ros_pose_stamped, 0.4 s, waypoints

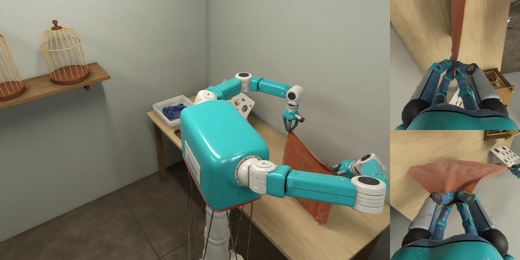R 488 -195 398, 1 64 -76, 70 54 46, 0, tips 0 -6 123, 6 0 125, 0 6 125, -8 0 125. L 488 168 398, 0 -3 -100, -71 -70 2, 0, tips 0 6 124, 8 0 124, 0 -7 124, -5 0 127. Base. Camera -420 -893 1353, 26 76 -59, 94 -34 -2
right_pose: {position: {x: 0.4885, y: -0.1948, z: 0.3984}, orientation: {x: -0.356, y: -0.869, z: -0.319, w: 0.127}}
right_gripper: {position: 0.0000}
right_thumb: {thumb_x: 0.0000, thumb_y: -0.0062, thumb_z: 0.1226}
right_index: {index_x: 0.0061, index_y: 0.0000, index_z: 0.1246}
right_middle: {middle_x: 0.0000, middle_y: 0.0057, middle_z: 0.1250}
right_ring: {ring_x: -0.0080, ring_y: 0.0000, ring_z: 0.1249}
left_pose: {position: {x: 0.4883, y: 0.1679, z: 0.3975}, orientation: {x: 0.923, y: -0.384, z: 0.006, w: 0.016}}
left_gripper: {position: 0.0000}
left_thumb: {thumb_x: 0.0000, thumb_y: 0.0058, thumb_z: 0.1241}
left_index: {index_x: 0.0084, index_y: 0.0000, index_z: 0.1244}
left_middle: {middle_x: 0.0000, middle_y: -0.0066, middle_z: 0.1243}
left_ring: {ring_x: -0.0045, ring_y: 0.0000, ring_z: 0.1271}
base: {forward: 0.0000, left: 0.0000, turn_left: 0.000}

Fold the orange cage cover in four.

right_pose: {position: {x: 0.4543, y: -0.1947, z: 0.3824}, orientation: {x: -0.356, y: -0.869, z: -0.318, w: 0.130}}
right_thumb: {thumb_x: 0.0000, thumb_y: 0.0149, thumb_z: 0.1069}
right_index: {index_x: -0.0269, index_y: 0.0000, index_z: 0.0953}
right_middle: {middle_x: 0.0000, middle_y: -0.0286, middle_z: 0.0960}
right_ring: {ring_x: 0.0274, ring_y: 0.0000, ring_z: 0.0958}
left_pose: {position: {x: 0.4544, y: 0.1683, z: 0.3822}, orientation: {x: 0.923, y: -0.383, z: 0.006, w: 0.016}}
left_thumb: {thumb_x: 0.0000, thumb_y: -0.0201, thumb_z: 0.1058}
left_index: {index_x: -0.0249, index_y: 0.0000, index_z: 0.0963}
left_middle: {middle_x: 0.0000, middle_y: 0.0269, middle_z: 0.0962}
left_ring: {ring_x: 0.0349, ring_y: 0.0000, ring_z: 0.0952}
